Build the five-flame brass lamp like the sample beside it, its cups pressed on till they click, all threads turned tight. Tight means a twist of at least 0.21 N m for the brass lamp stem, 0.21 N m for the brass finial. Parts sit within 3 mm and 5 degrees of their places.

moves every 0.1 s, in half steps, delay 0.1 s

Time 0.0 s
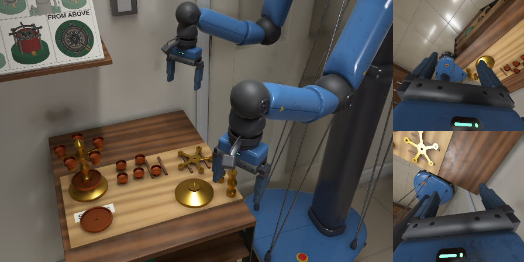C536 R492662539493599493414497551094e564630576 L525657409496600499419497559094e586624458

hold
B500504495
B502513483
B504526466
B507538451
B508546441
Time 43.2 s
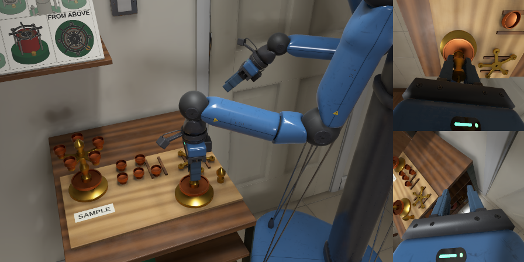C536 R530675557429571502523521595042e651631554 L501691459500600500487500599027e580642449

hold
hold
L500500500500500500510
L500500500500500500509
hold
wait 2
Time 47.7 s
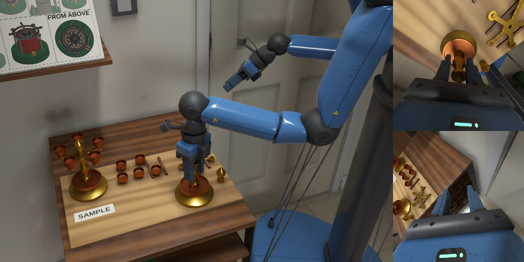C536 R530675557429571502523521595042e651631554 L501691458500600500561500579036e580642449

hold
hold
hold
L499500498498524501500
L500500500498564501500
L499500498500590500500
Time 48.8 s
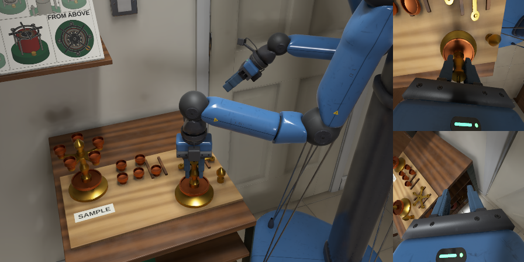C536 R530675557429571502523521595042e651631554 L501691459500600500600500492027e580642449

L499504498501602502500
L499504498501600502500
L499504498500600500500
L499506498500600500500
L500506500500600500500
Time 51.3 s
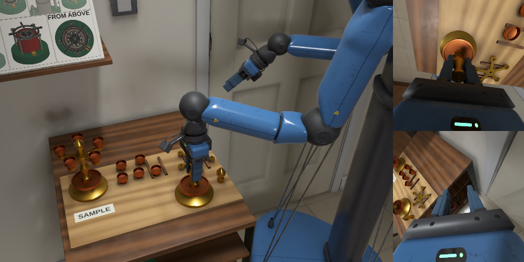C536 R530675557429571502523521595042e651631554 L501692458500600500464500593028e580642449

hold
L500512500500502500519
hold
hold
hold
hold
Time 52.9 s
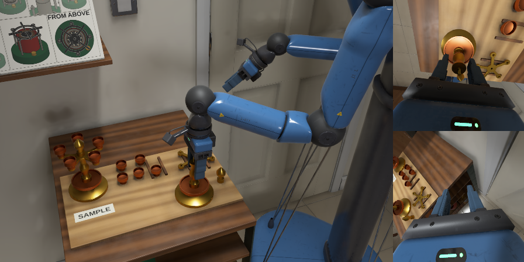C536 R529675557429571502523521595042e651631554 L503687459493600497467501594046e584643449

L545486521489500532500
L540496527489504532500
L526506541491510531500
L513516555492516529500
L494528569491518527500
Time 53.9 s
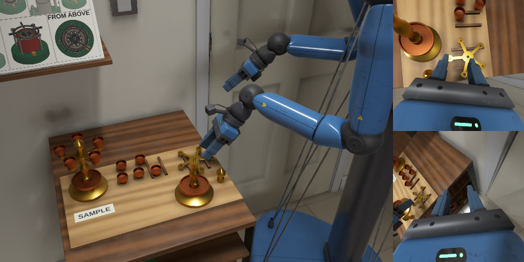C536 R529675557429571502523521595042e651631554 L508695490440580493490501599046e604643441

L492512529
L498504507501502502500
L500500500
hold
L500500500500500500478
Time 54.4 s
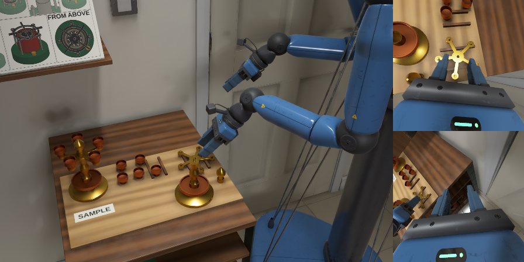C536 R530675557429571502523521595042e651631554 L507698496436577496494500600046e601643443

hold
hold
hold
hold
hold
L500502500
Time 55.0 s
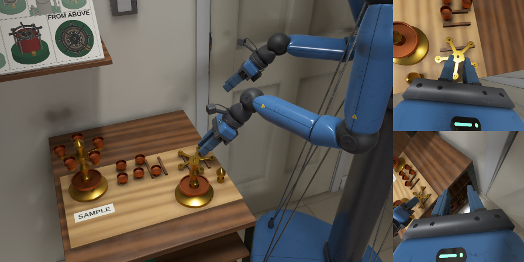C536 R530675557429571502523521595042e651631554 L506698496436577496494500600024e601643443

L500516500
L502530499500502500500
L502534499
L502528499
L500514500
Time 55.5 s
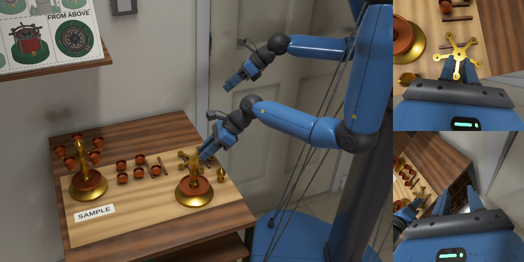C536 R530675557429571502523521595042e651631554 L507704495436577496495500600024e601643443

L500504500
hold
hold
L500500500502500499476
hold
L500500500500500500500
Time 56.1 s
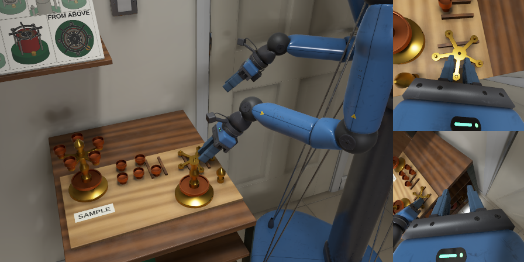C536 R530675557429571502523521595042e651631554 L507705495436577497494500600024e601643443

L500498500
hold
hold
hold
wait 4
L503472492500502500500
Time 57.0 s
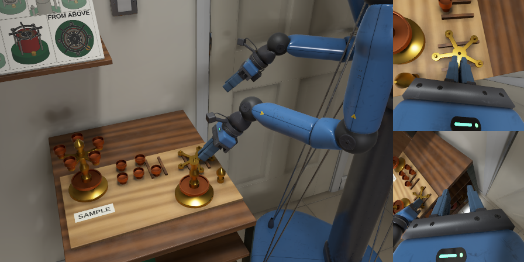C536 R529675557429571502523521595042e651631554 L507705495436577497495500600009e601643443

L509444484500504500500
L517426472503508501500
L521414464503510501500
L522410457501510502500
L517412450501508502500
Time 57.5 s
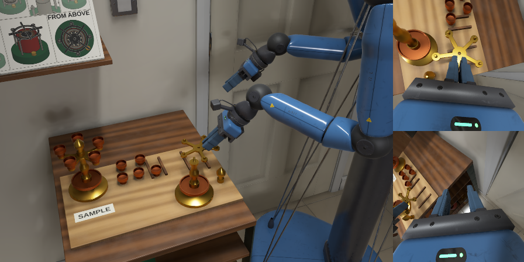C536 R529675557429571502523521595042e651631554 L510687489436577502501498600009e608642437

L506424438500502500500
L495436425498494501500
L482454413498486501500
L475472407497480499500
L477490423496482500500
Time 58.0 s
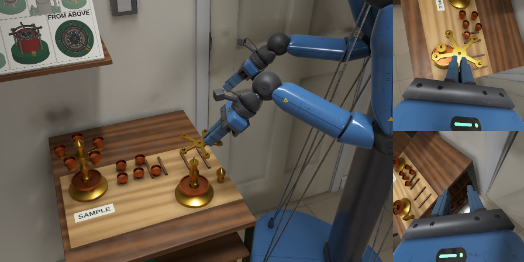C536 R530675557429571502523521595042e651631553 L510670469436577499497498600009e619640437

L484504446498488501500
L491506471498494501500
hold
L500500500
hold
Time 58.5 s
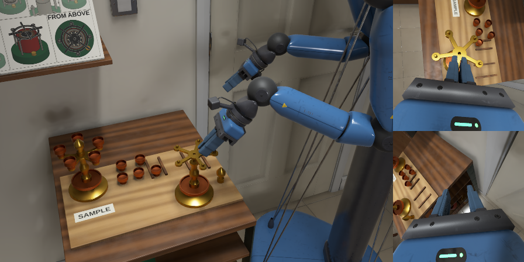C536 R530675557429571502523521595042e651631554 L507670459437577493490500599009e619640441

hold
L499500503501498502500
L499502503
L501504502
L501504502
L501510502
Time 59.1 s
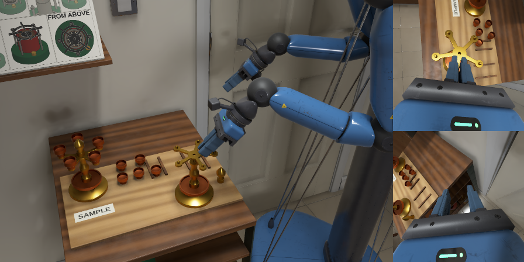C536 R529675557429571502523521595042e651631554 L506671459436577493489500599009e619640441

L500516500
L500522500
L500522500
L500512500
hold
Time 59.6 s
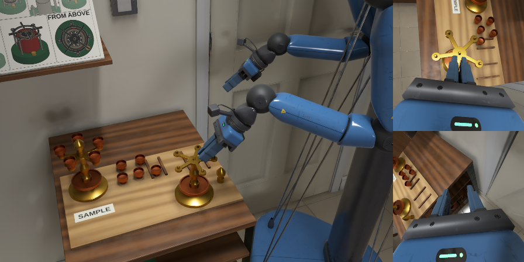C536 R529675557429571502523521595042e651631554 L506676459436577493489500599009e620640440

hold
L501500502500500500515
hold
L500500500
hold
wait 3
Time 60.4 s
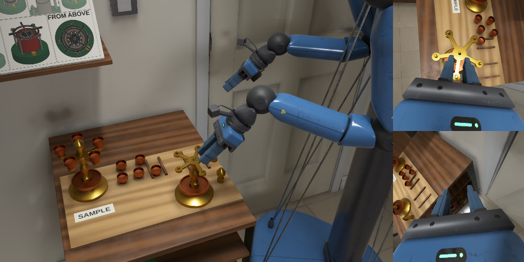C536 R529675557429571502523521595042e651631554 L506676459436577493489500599024e620640440

hold
R497506471500490496500 L498476484503492503500
R495512442501478491500 L495458465508484503500
R492516422501470487500 L493466447512478504500
R489520410502468484500 L489482433514472508500
R489522404502466484500 L489494425514468508500
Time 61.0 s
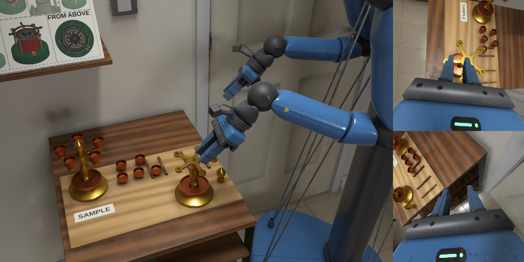C536 R528678544436576491508519598042e646633560 L505669450435575490476492597024e620640443

R490522401504466483500 L488504423515466505500
R490522397505466481500 L488508423515466505500
R490522395505468481500 L489508421513468506500
R489522393507470480500 L488510419514468508500
R491524392511472479500 L488510419514468508500
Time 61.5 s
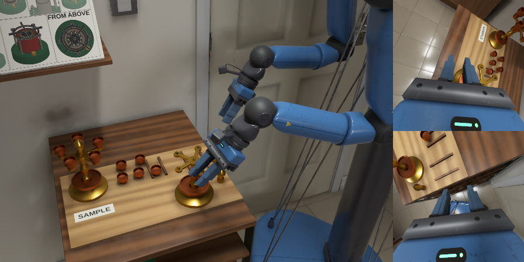C536 R525685516454586478481515597042e626641565 L502671429435574480448477583024e618641450

R490524395513474478500 L490510418514468508500
R490522397514476475500 L489510416514468510500
R491522403516478475500 L489512416514468510500
R493520409520482475500 L489510416514470510500
R495518419522484474500 L490508429512474508500
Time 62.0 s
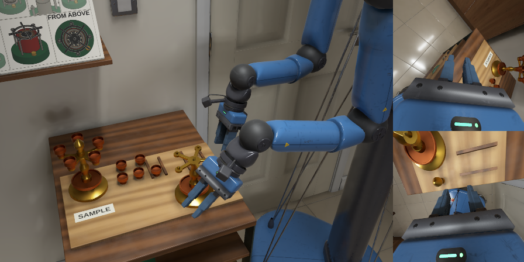C536 R522691487480597484462507592042e598643550 L498674406437572471429462559024e610642453

R494514429520486475500 L493506447509482507500
R497510448517492478500 L497502471504490505500
R500506468513496484500
R501502487507496491500
R501500497
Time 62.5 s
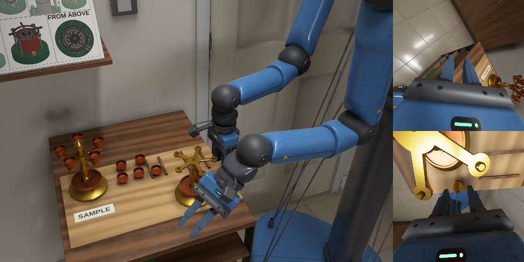C536 R521695472500600500454500589042e579636530 L497675396437571468425455548024e604643452

hold
hold
R500520500 L500500500500500500523
R500540500
R500542500
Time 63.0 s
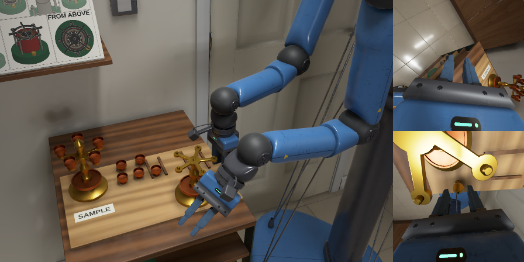C536 R522698472500600500454500589042e578636529 L497675396437571467425455548024e605643452

R500534500
R501520502
hold
hold
hold
hold
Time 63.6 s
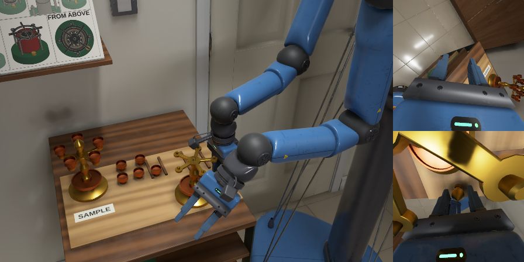C536 R522704472500600500454500589042e578635528 L497675396437571468425455548047e605643452

hold
R500498500501502502460
R500498500501502502460
R500500500500500500460
R500500500500500500464
R500500500500500500500
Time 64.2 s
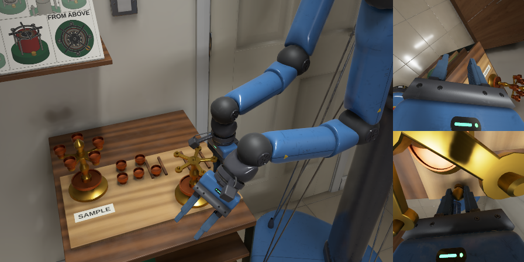C536 R522704472500600500454500589027e578636528 L497675396437571468425455548047e605643452

hold
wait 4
R501470504495500504500
R503438507489500511500
R504414511484500515500
R502400512483500517500
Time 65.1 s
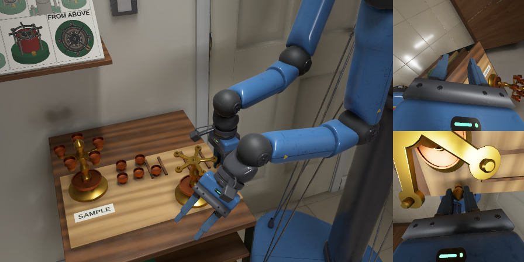C536 R522697473496600496454502589027e581638532 L497675396437571468425455548047e605643452

R487398505486502514500
R467402493493502509500
R448412475501502502500
R436428462505502496500
R432454447510500488500
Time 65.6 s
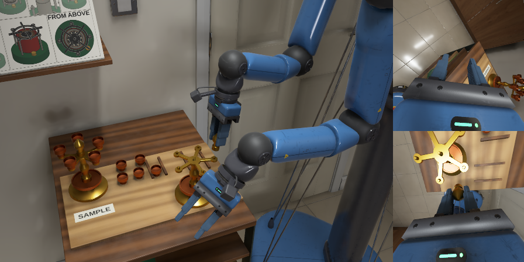C536 R516671473485598487455505589027e580637532 L497675397437571467425455548047e605643452

R439478436517498483500
R458500447515498484500
R476514466510498488500
R491512486506498493500
hold
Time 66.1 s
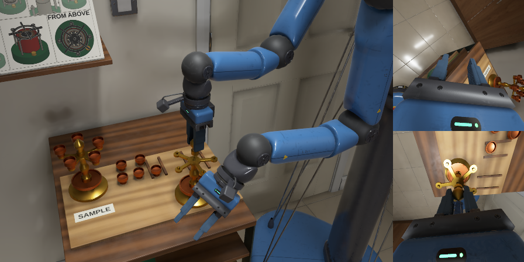C536 R502667459499600499454501589027e560621514 L497675396437571468425455548047e605643452

hold
hold
R499506498
R499514498
R500516500
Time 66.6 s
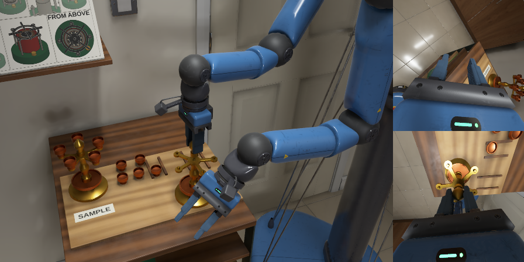C536 R501667459500600500454500589027e560620513 L497675396437571467425455548047e605643452

R501514502
R500508500
hold
R501504502
hold
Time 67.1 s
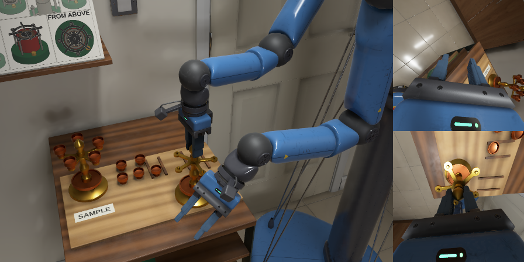C536 R501670459500600500454500589027e560620513 L497675396437571467425455548047e605643452

R501504502500508500500
R501504502500546500500
R501504502500588500500
R501504502500606500500
R501504502500610500500
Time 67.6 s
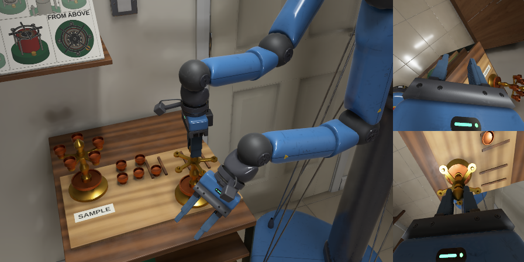C536 R501670459500600500476500597027e560620513 L497675396437571468425455548047e605643452

R501504502500610500500
R501504502500610500500
R501504502500610500500
R501504504500610500500
R501504504500610500500
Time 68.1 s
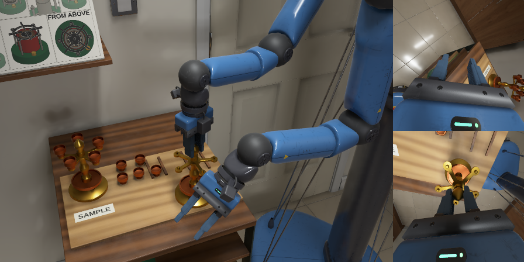C536 R501670458500600500578500562027e559619513 L497675396437571468425455548047e605643452

R501504504500610500500
R501504504500610500500
R501504504500610500500
R501502504500610500500
R501502504500610500500
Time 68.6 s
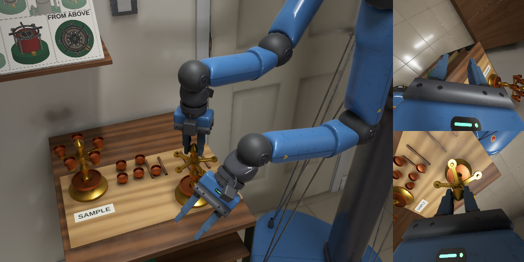C536 R501670458500600500594500465027e559619513 L497675396437571468425455548047e605643452

R503502503500612500500
R503502503500610500500
R503502503500610500500
R503502503500610500500
R503502503500610500500
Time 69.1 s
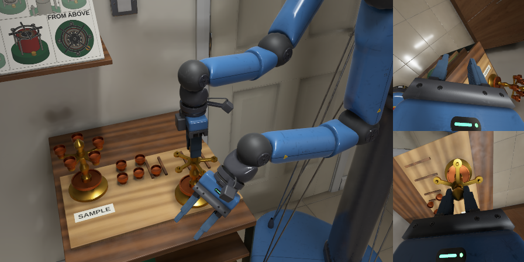C536 R501670458500600500517500401027e559619513 L497675396437571468425455548047e605643452

R503502503500610500500
R503502503500610500500
R503502501500610500500
R503502501500610500500
R503502501500610500500
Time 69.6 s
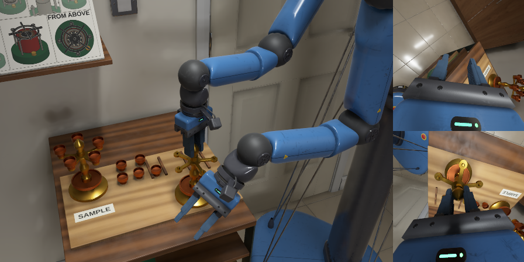C536 R501670459500600500424500435027e560620513 L497675396437571468425455548047e605643452

R503502501500610500500
R503502501500610500500
R503502501500608500500
R503502501500600500500
R503502501500562500500
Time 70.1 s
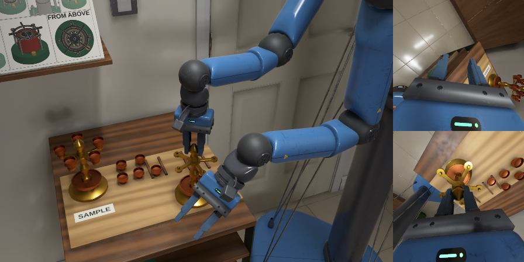C536 R501670459500600500406500534027e560620513 L497675396437571468425455548047e605643452

R501502502500522500500
hold
hold
R500502500500500500510
R500502500500500500509
hold
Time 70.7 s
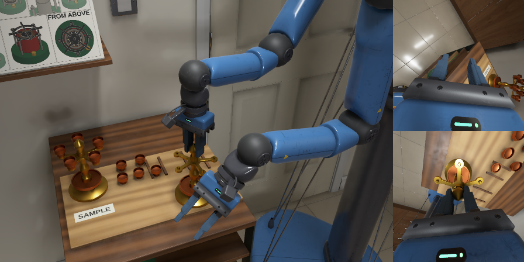C536 R501670459500600500419500559027e560620513 L497675396437571468425455548047e605643452

R501502502500498500500
R500500500500492500500
R500498500500456500500
R500498500500418500500
R500498500500400500500
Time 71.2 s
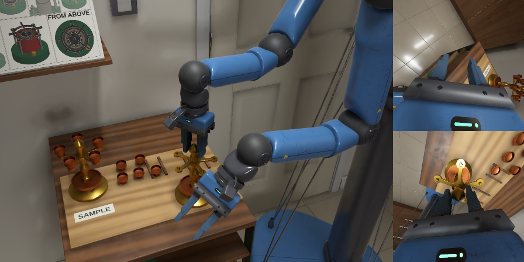C536 R501671459500600500411500546036e560620513 L497675396437571468425455548047e605643452

R500500500500398500500
R500500500500398500500
R500500500500398500500
R500498500500398500500
R502498499500398500500
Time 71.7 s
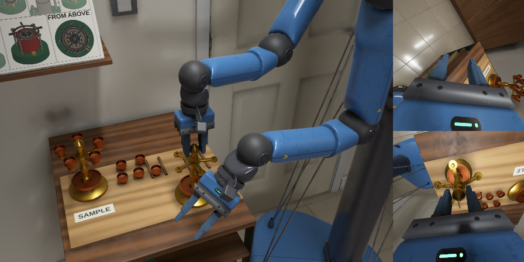C536 R501671459500600500411500454036e560620513 L497675396437571468425455548047e605643452

R502498499500398500500
R500500500500398500500
R500500500500398500500
R500500500500398500500
R500500500500398500500
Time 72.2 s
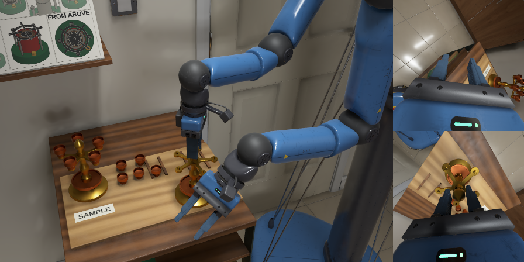C536 R501670459500600500489500401036e560620513 L497675396437571468425455548047e605643452

R500498500502398499500
R500498500502398499500
R500500500500398500500
R501500502500398500500
R501498502500398500500
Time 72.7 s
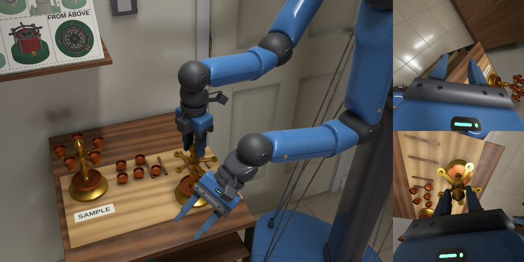C536 R501670458500600500576500435036e559619513 L497675396437571468425455548047e605643452

R500498500500398500500
R500500500500398500500
R500500500500398500500
R500500500500398500500
R500498500500398500500
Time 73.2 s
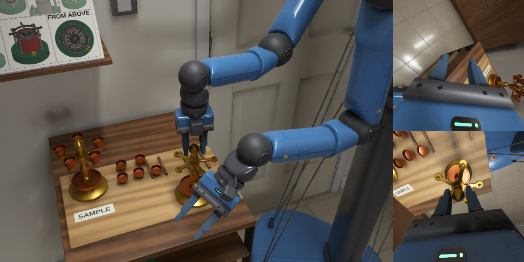C536 R501670459500600500597500526036e560619513 L497675396437571468425455548047e605643452

R500498500500398500500
R500500500500398500500
R500500500500398500500
R500498500500398500500
R500498500500398500500
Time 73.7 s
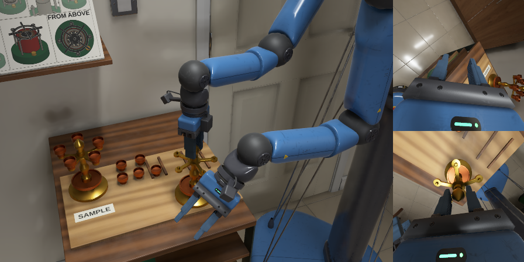C536 R501670459500600500532500595036e560619513 L497675396437571468425455548047e605643452

R500500500500398500500
R500500500500404500500
R500500500500440500500
hold
hold
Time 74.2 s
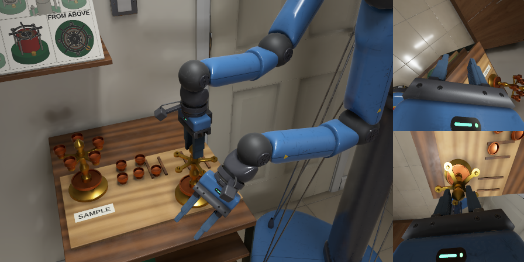C536 R501670459500600500451500587036e560619513 L497675396437571468425455548047e605643452

hold
R500498500500500500464
hold
hold
hold
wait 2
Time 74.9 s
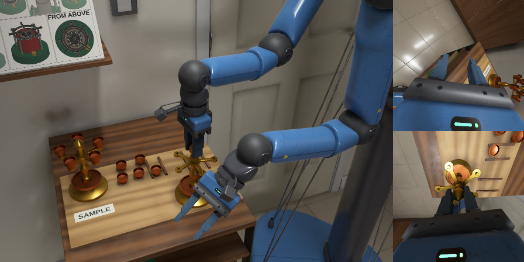C536 R501670458500600500450500587027e560619513 L497675396437571468425455548047e605643452

R501500502500526500500
R501500502500570500500
R501500502500598500500
R501500502500608500500
R500500500500610500500
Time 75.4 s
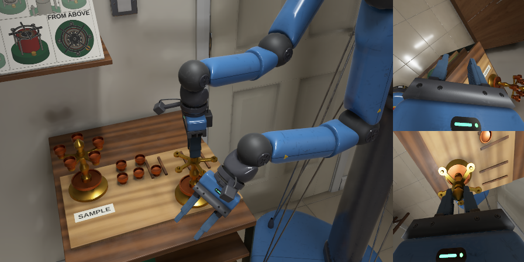C536 R501670458500600500493500600027e559619513 L497675396437571468425455548047e605643452

R500500500500610500500
R500500500500610500500
R500500500500610500500
R500500500500608500500
R500500500500608500500
